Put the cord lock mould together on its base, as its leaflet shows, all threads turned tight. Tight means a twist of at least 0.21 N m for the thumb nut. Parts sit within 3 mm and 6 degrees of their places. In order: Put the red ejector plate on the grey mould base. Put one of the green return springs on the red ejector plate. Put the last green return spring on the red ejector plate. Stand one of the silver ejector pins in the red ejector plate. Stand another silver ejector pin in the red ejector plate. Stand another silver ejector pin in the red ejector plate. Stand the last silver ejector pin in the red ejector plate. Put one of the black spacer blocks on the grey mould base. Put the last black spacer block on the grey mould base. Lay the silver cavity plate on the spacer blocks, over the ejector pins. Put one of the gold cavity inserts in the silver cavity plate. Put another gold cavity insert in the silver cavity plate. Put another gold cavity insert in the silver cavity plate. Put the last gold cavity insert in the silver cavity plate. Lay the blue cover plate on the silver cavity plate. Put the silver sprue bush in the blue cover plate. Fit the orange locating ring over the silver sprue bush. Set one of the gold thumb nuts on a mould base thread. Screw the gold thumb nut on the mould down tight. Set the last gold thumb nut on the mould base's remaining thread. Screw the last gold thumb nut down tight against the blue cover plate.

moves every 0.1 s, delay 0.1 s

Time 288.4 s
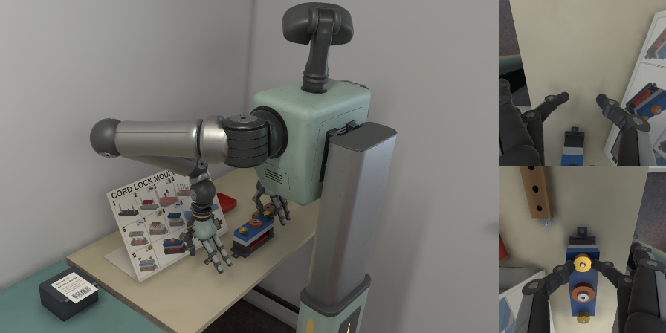C526 R532727626500600500585500447021t500480644i523579645m500518646r477584643e573623678 L478729558499600500420499560042t500530645i523398629m500471647r477400631e422621528

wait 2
Rt500522490m500466483r500499500
R501498500t500510496m500484494
Rt500499500m500499500r500501500
Rm500501500r500501500
hold
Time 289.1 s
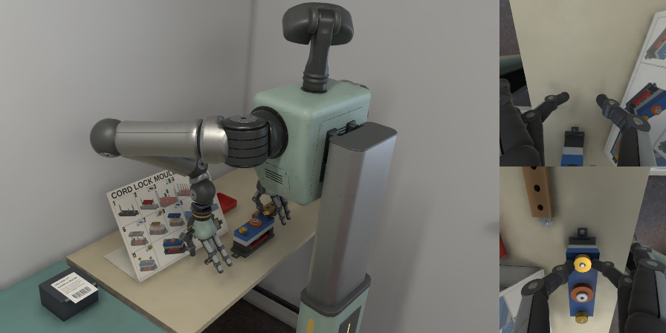C526 R533727626500600500585500448024t500478644i523579645m500520647r477584643e573623678 L478729558499600500420499560042t500530645i523398629m500471647r477400631e422621528

Rt500500499
Rt500499500m500501500
R501498499t500495500i500504498m500505500r500504498
R501493499t500493500i500513492m500506499r500509494
R500485499t500497500i500514492m500502499r500512492
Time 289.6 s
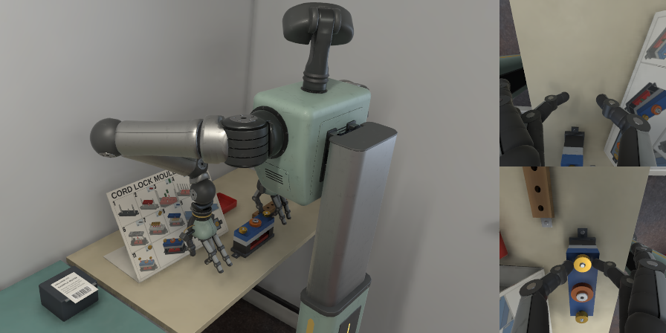C526 R533726626500600500585500448030t500476644i523580644m500523647r477586642e574623678 L478729558499600500420499560042t500530645i523398629m500471647r477400631e422621528

R500474499t500496500i500513491m500503500r500509493
R500465499t500495500i500512492m500505500r500508494
R500460499t500491500i500510493m500509500e498470502
R501461499t500489500i500507494m500511500e495461501
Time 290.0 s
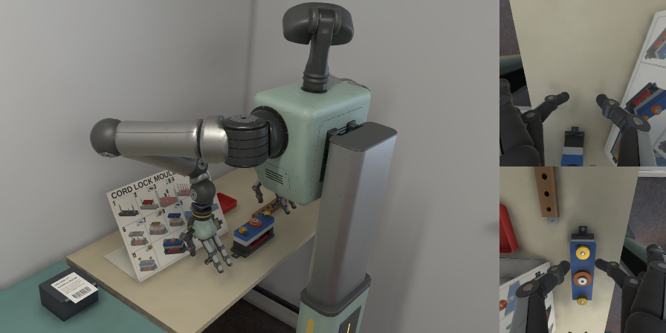C526 R533714626499600500585501448040t500470645i523597634m500528646r477594636e574617679 L478729558499600500420499560042t500530645i523398629m500471647r477400631e422621528

R501470499i500503497r500504497e497469500
R500482499i500502498r500504497e500483500
R500490500r500504497e499490499
R501494500r500504496e497491498
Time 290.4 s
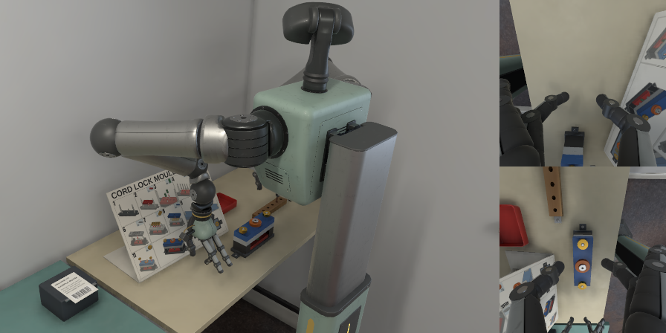C526 R533702626500600500585500448058t500461644i523599632m500537646r477599633e573603679 L478729558499600500420499560042t500530645i523398629m500471647r477400631e422621528

Rr500504496
Ri500504496r500503497
hold
hold
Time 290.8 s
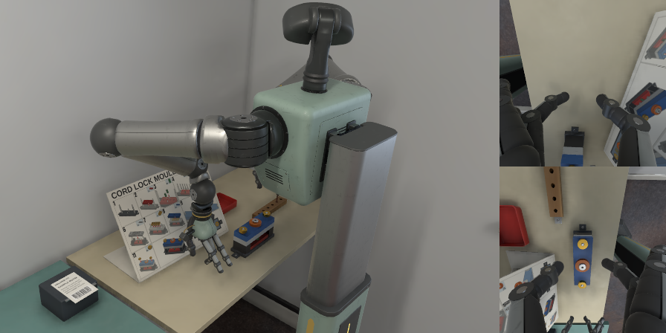C526 R533702626500600500585500448059t500461644i523600631m500537646r477602629e573602679 L478729558499600500420499560042t500530645i523398629m500471647r477400631e422621528

R500499499
hold
hold
hold
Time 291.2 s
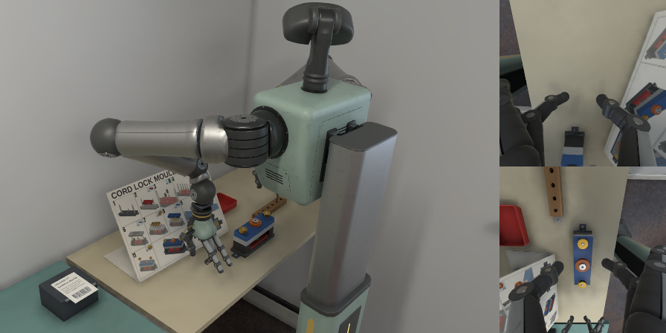C526 R533702626500600500585500448059t500461644i523600631m500537646r477602629e573602679 L478729558499600500420499560042t500530645i523398629m500471647r477400631e422621528

hold
hold
hold
hold
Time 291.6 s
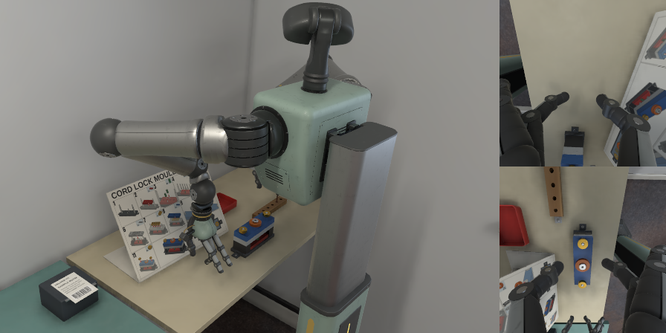C526 R533702626500600500585500448059t500461644i523600631m500537646r477602629e573602679 L478729558499600500420499560042t500530645i523398629m500471647r477400631e422621528

done
